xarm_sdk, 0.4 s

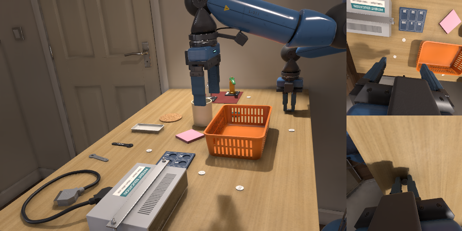R 384 -178 15, 0 0 -100, 100 0 0, 19. L 528 358 231, 0 0 -100, 0 -100 0, 94. Base. Camera 272 1024 443, 45 -83 -34, -89 -44 -10
right.set_servo_cartesian([384.3, -178.1, 14.9, 180.0, 0.0, 89.9])
right.set_gripper_position(170)
left.set_servo_cartesian([528.4, 358.2, 230.7, -180.0, 0.0, 0.0])
left.set_gripper_position(850)
base.move(0.0, 0.0, 0.0)

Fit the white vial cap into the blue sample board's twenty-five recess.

right.set_servo_cartesian([384.4, -178.1, 75.3, 179.9, 0.0, 89.9])
right.set_gripper_position(13)
left.set_servo_cartesian([528.4, 358.2, 230.6, -180.0, 0.0, 0.0])
